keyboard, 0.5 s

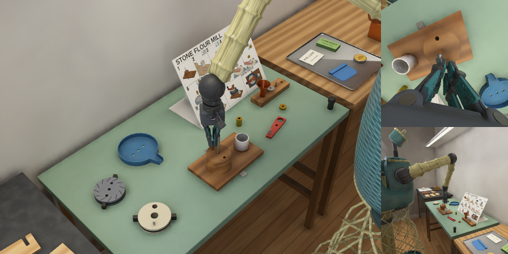R 41 1178 1190, 1 100 1, -100 1 -10, 7. Base. Camera 1299, -2 69 73, 100 3 0

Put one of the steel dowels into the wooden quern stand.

> f12 x7
